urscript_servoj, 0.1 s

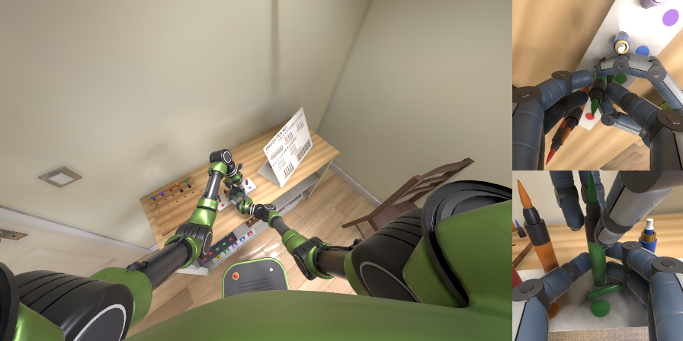R joints -19 3 52 113 -54 -38, 544 49 66, 88 46 -10, 46 -89 0, 7, tips 0 -12 145, 12 12 146, -12 13 145. L joints -17 20 75 30 -105 76, 547 47 108, 8 13 -99, -59 -79 -16, 14, tips 0 16 145, 12 -13 145, -12 -16 146. Torso joints 747. Base. Camera 104 -10 939, 53 -8 -84, -15 -99 0
servoj([-0.3363, 0.0529, 0.9027, 1.9770, -0.9479, -0.6606]) # right
rq_move(240) # right
set_thumb([0.000, -0.012, 0.145]) # right
set_index([0.012, 0.012, 0.146]) # right
set_middle([-0.012, 0.013, 0.145]) # right
servoj([-0.2946, 0.3510, 1.3048, 0.5199, -1.8247, 1.3252]) # left
rq_move(226) # left
set_thumb([0.000, 0.016, 0.145]) # left
set_index([0.012, -0.013, 0.145]) # left
set_middle([-0.012, -0.016, 0.146]) # left
set_torso([0.747])
set_base([0.000, 0.000, 0.0000])

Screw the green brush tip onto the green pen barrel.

servoj([-0.3352, 0.0485, 0.9068, 1.9760, -0.9497, -0.6589]) # right
rq_move(255) # right
set_thumb([0.000, 0.011, 0.132]) # right
set_index([0.012, -0.005, 0.138]) # right
set_middle([-0.012, -0.007, 0.136]) # right
servoj([-0.2902, 0.2807, 1.4076, 0.5248, -1.5513, 1.8112]) # left
rq_move(211) # left
set_thumb([0.000, 0.020, 0.145]) # left
set_index([0.012, -0.018, 0.146]) # left
set_middle([-0.012, -0.018, 0.146]) # left
set_base([0.000, 0.000, -0.0004])
